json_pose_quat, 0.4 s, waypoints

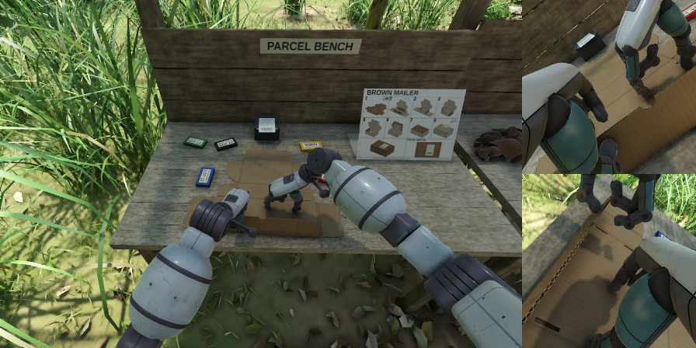R 665 -76 22, 0 1 -100, 9 100 1, 49, tips 23 11 153, 20 106 155, 9 54 90. L 602 66 60, 19 -4 -98, -96 20 -19, 16, tips 23 -33 133, 26 -84 135, 8 -54 93. Base. Head 0 46. Camera 110 0 766, 70 0 -72, 0 -100 0
{"right": {"position": [0.665, -0.076, 0.022], "rotation": [0.000, 0.044, 0.999, 0.003], "gripper": 0.049, "thumb": [0.023, 0.011, 0.153], "index": [0.020, 0.106, 0.155], "middle": [0.009, 0.054, 0.090]}, "left": {"position": [0.602, 0.066, 0.060], "rotation": [0.061, -0.628, 0.772, -0.073], "gripper": 0.016, "thumb": [0.023, -0.033, 0.133], "index": [0.026, -0.084, 0.135], "middle": [0.008, -0.054, 0.093]}, "base": [0.000, 0.000, 0.000], "head": [0.000, 0.799]}

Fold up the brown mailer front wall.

{"right": {"position": [0.663, -0.077, 0.006], "rotation": [-0.002, 0.041, 0.999, 0.007], "gripper": 0.048, "thumb": [0.022, 0.012, 0.153], "index": [0.022, 0.105, 0.155]}, "left": {"position": [0.553, 0.099, 0.043], "rotation": [0.036, -0.560, 0.827, -0.049], "thumb": [0.024, -0.033, 0.133]}, "head": [-0.002, 0.799]}
